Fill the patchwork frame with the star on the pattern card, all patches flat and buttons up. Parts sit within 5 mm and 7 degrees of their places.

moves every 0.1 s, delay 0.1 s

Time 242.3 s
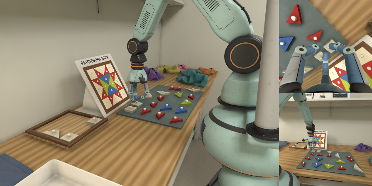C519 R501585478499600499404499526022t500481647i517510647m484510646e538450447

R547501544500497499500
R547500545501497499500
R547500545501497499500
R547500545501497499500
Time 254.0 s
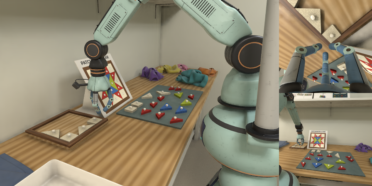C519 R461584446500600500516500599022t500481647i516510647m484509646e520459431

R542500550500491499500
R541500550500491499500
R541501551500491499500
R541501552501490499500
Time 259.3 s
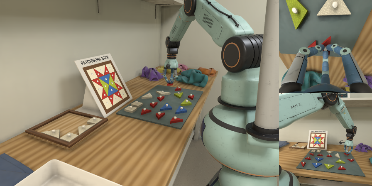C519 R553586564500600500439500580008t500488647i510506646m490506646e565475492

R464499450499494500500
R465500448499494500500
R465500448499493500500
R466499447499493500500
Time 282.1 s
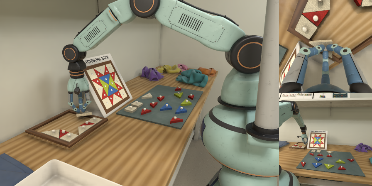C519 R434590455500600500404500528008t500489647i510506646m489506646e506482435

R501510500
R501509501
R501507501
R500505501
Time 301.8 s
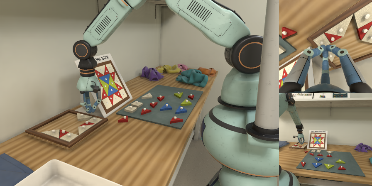C519 R448585444500600500400500499000t500494648i506505648m492504648e514467430

Rt500505497i494495497m505497497
R500500500t500506497i493495496m505497497
Ri494495496
Rt500501498i498498497m502499498
Rt500493499i506502499m496502499
Rt500488499i511505499m492505499
Rt500489500m492505500
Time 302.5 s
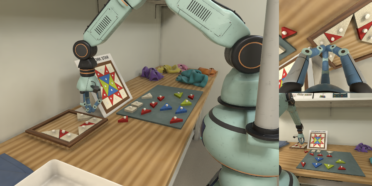C519 R448585444500600500400500499004t500490647i508505646m491505646e514467430

hold
hold
hold
R501500500
R509499500500496500500
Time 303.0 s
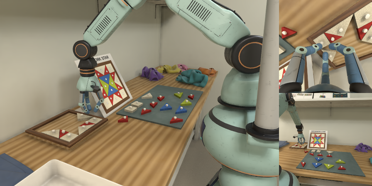C519 R448585444500600500400500499022t500481647i516510646m484509646e514467430

R520499501500491500500
R539499509499484500500
R554501519499477500500
R560505525500474500500
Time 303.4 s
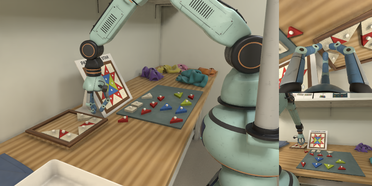C519 R458585446500600500401500485022t500481647i517510647m484509646e518461431

R558510526500474499500
R544513519500481499500
R527514511500490499500
R513509505500496499500
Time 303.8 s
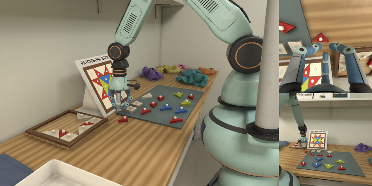C519 R481588455499600500412499453022t500481647i517510647m484509646e527454437

hold
hold
hold
R499508500
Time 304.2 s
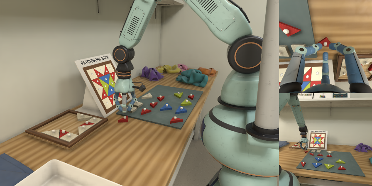C519 R484590456500600500414500450022t500481647i517510647m484509646e527454438

R499515500
R499517500
R500515500
R500511500
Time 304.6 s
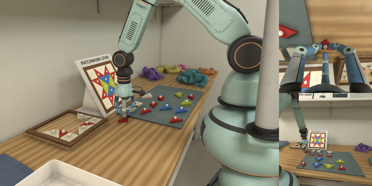C519 R484596456500600500414500450022t500481647i517510647m484509646e524458439

R500506500
hold
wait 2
Rt500506500i496498500m504498500
hold
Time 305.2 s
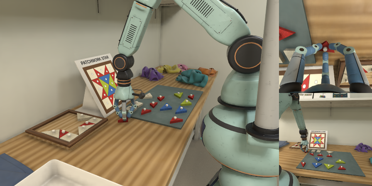C519 R484599456500600500414500450022t500481647i517510647m484509646e523460440

Rt500506500i496498500m504498500
Rt500502500i499500500m501499500
Rt500504497i495497497m505497497
Rt500505497
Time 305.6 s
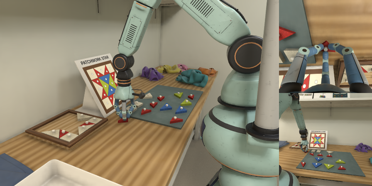C519 R484599456500600500414500450016t500485648i514509647m486508647e523460440

R500496500
R500488500501500500500t500504498
R497481499501501500500
R492480498500503500500
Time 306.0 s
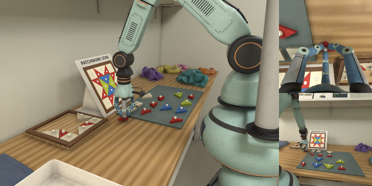C519 R484595456500600501413500450015t500486647i514508647m486509647e524458439

R483482495500506500500
R473486488500510500500
R464487480500514500500
R458488473500517500500
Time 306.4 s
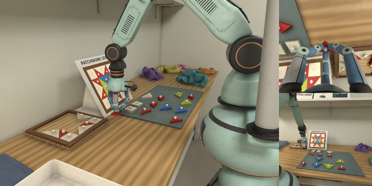C519 R475588453500600501408500460015t500486646i514508646m486509647e525456436

R454492475500519500500i494497497m506496497
R449496484500519501500t500505498i493497497m507495497
R450501496500518501500t500506498i493496497m508495496
R455504504500516501500
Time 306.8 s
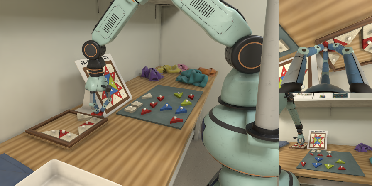C519 R454585445500600501401500487015t500486646i514508646m486509647e518462430

R466508508500512501500
R479512507500508501500
R489511504500504501500
R495506502
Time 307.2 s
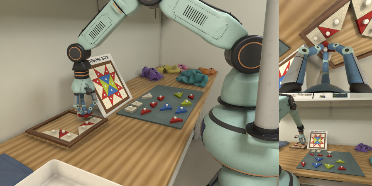C519 R441589447501600501400501503015t500486647i514508647m486509647e510473431

hold
hold
R500500500500500500500
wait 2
R499503499500508500500
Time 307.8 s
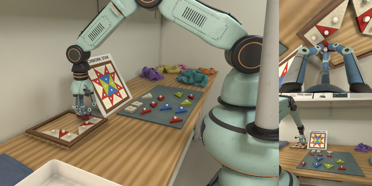C519 R440589448500600501400500504015t500486647i514508647m486509647e509475432

R498506499500514500500
R499509500500510500500
R500510501
R501509501
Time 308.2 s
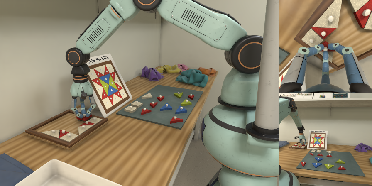C519 R440592448500600501401500517015t500486647i514508647m486509647e508477432

R502507501
R503505502
R503504503
R502503502
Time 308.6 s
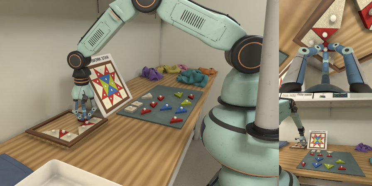C519 R441595448500600501401500517015t500486647i514508647m486509647e507478432

R501502500
R500502500
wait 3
Rt500504497i493497496m507495496
Rt500500499i497499498m503497498
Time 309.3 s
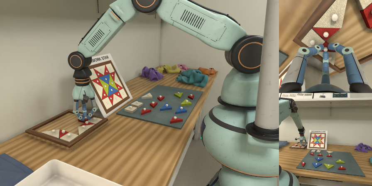C519 R441595449500600500401500517015t500487647i514508647m486509647e507478433

Rt500496500i501501499m499500499
Rt500495500i502502500m498501500
Rt500494501
Rm497501500
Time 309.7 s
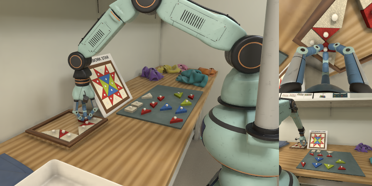C519 R441596449500600501401500517018t500484646i515509646m485509646e507478433

R500496500t500495501
R500488500
R502481497t500499500
R505479492t500501500m500500501
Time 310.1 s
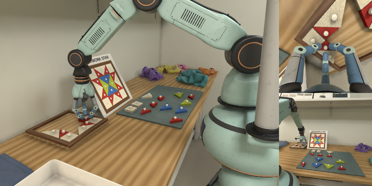C519 R441592449500600501401500517024t500479647i516510646m483510646e508477432

R514481487499502500500t500502500m501500500
R526485482499506500500
R538490490500510500500
R548495506500513500500
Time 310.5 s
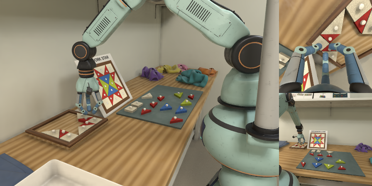C519 R449585442499600500403499523022t500481647i516510646m483510646e513467430

R551499522500514499500
R549500533500514499500
R545500539500515499500
R543500542500515499500
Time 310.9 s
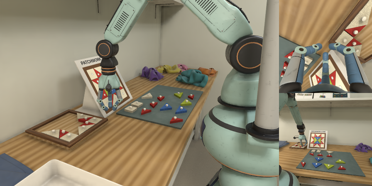C519 R471584452499600500410499543022t500481646i516510646m484510646e524456433

R541500543500515500500
R540500544500514500500
R541500545500515499500
R541500545500515499500
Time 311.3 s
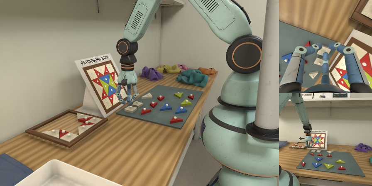C519 R489584471499600500421500562022t500481646i516510646m484510646e532452443

R542500544501515499500
R543500541501514499500
R542501536500513499500
R539502530500512499500
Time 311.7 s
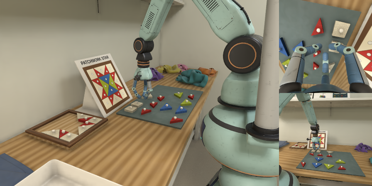C519 R508584489500600500436500577022t500481646i516510646m484510646e541450452

R531506522501510500500
R521511512501506500500
R512511505500503499500
hold
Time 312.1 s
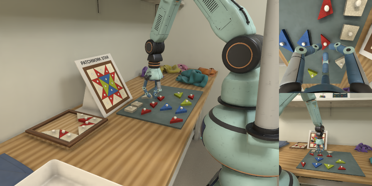C519 R520588496499600500447500585022t500481646i516510646m484510646e546450459

hold
R500500499
hold
R499504500
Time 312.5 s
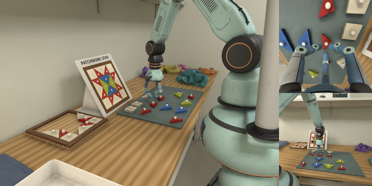C519 R521588497500600500447500585022t500481646i516510646m484510646e546451460

R498510501
R498515501
R499517501
R500514500
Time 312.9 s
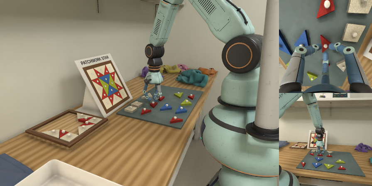C519 R520593497500600500447500585022t500481646i516510646m484510646e544454462

R500508500
R500504500
hold
hold
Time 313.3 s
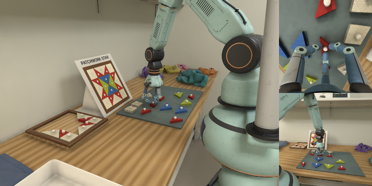C519 R520596497500600500447500585022t500481646i516510646m484510646e543457464

Rt500505500i496498500m503498500
hold
Rt500500499i499499500
Rt500498500i501500500m503498501
Rm503498501
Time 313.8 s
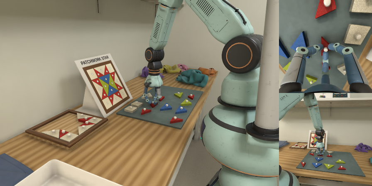C519 R520596497500600500447500585017t500483646i515509647m486508646e543457464

Rm503498501
Rm505497500
Rt500504499i495497498m504498498
Rt500507497i492495496m507496495
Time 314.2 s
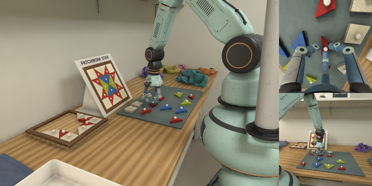C519 R520596497500600500447500585017t500481647i516509647m489506647e543456464

Ri492495496m506497496
Rt500504498i494497497
Rt500503499
R500494500
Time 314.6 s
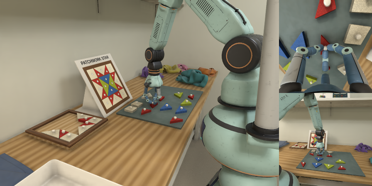C519 R520596497500600500447500585008t500486645i512507645m492504645e543457464

R500485500i495497498
R500476500501500500500
R500472500
R500474499
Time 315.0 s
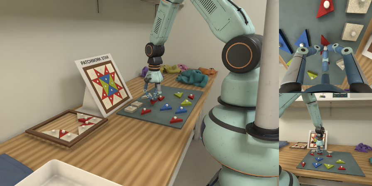C519 R520589497500600501447499585008t500486645i511507645m492504645e545453461

R500481500
R500488500
R500495500
hold
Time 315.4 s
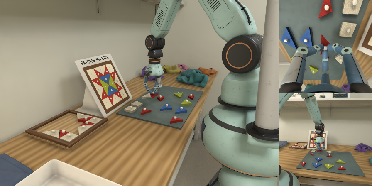C519 R520582497500600501447499585008t500486645i511507645m492504645e549448456

hold
B500501500
B500505500
B501511500
B502517500
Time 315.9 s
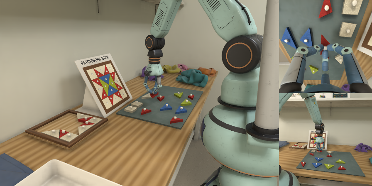C519 R520582497500600500447500585008t500486645i511507645m492504645e549447455

B502522500
B502526500
B503530500
B503533500
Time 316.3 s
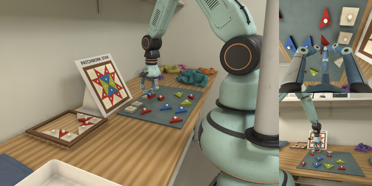C519 R515582489500600501447500585008t500486645i511507645m492504645e544447448

B503535499
B503536499
B504536500
B504535500
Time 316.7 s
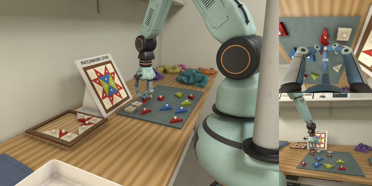C519 R507582476500600501447500585008t500486645i511507645m492504645e536447435

B503532500
Rm504499498 B502530500
B502527500
B502522500
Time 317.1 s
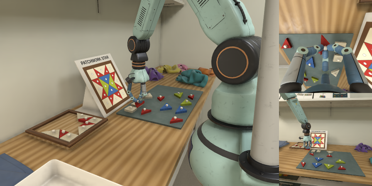C519 R500582464500600501447500585008t500486645i511507645m492504645e528447423

B502518500
B501512500
R501500501 B501506500
hold
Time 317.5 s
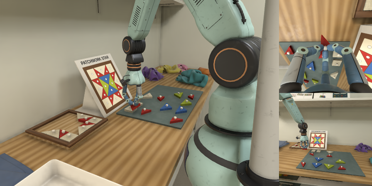C519 R495582457500600501447500585008t500486645i511507645m492504645e524447416

hold
hold
hold
hold
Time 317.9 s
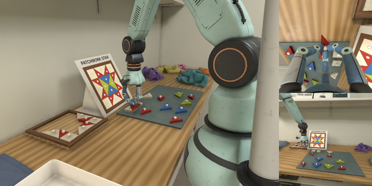C519 R495582457500600501447500585008t500486645i511507645m492504645e524447416

R494505497500498500500
R487510493499495500500
R476508486499491500500i495496497
R465503479500487500500
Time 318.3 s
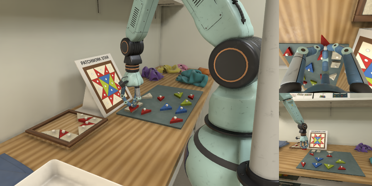C519 R493584455500600500444500583008t500486645i511507645m492504645e522449416

R454500473500484500500
R448500469500481500500
R446500468500480501500
R445500468500480501500i495497498
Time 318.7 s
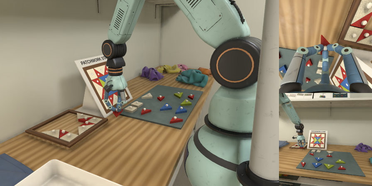C519 R474584445501600500427500568008t500486645i512506645m492504645e512452411

R445500468499480501500
R447501469499480501500
R451502471500482501500
R459505476500485500500i495497497
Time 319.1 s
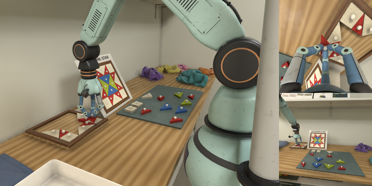C519 R450584431500600500410500543008t500486645i511506646m492504645e501458404

R472509484500490500500
R483512490499494501500
R492508495499497501500
hold
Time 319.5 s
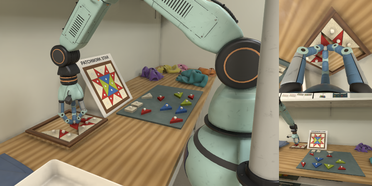C519 R436588424501600500404501527008t500486645i511506645m492504645e494464400

hold
hold
hold
R500499500500496500500
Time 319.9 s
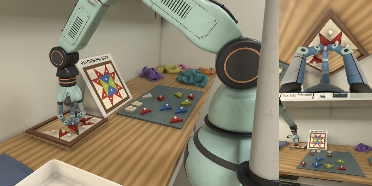C519 R436589423500600500404500526008t500486645i511506645m492504645e493465400

R500497500500492500500
R500497500500485500500
R501499500500479500500
R500500500500473500500
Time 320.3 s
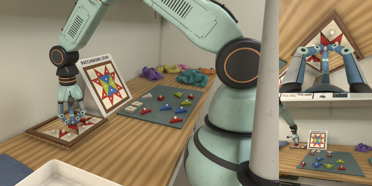C519 R436588423500600500401500510008t500486645i511506645m492504645e493464400

R500500500500468500500
R500500500500466500500
R500500500500467500500
R500500500500466500500
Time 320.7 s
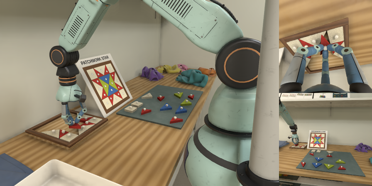C519 R436588423500600500407500464008t500486645i511506645m492504645e493464400

R500500500500466500500
R500500499500466500500
R500500499500467500500
R500500500500467500500
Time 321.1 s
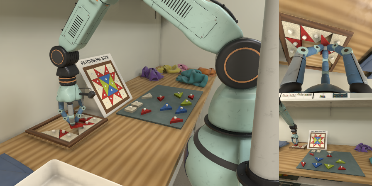C519 R436588423500600500437500423008t500486645i511506645m492504645e494464400

R500499500500467500500
R500500500500466500500
R500500500500466500500
R500500500500466500500
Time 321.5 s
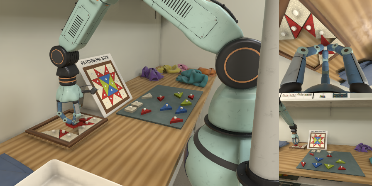C519 R436588423500600500482500402008t500486645i511506645m492504645e494464400

R500500500500467500500
R501500499500466500500
R501500499500467500500
R500500500500470500500
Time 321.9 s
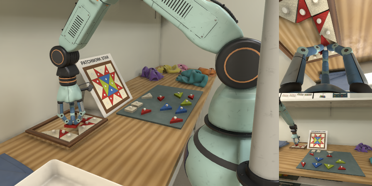C519 R436588423500600500532500405008t500486645i511506645m492504645e494464400

R500500500500475500500
R500502500500482500500
R500503500500490500500
R500503500500495500500
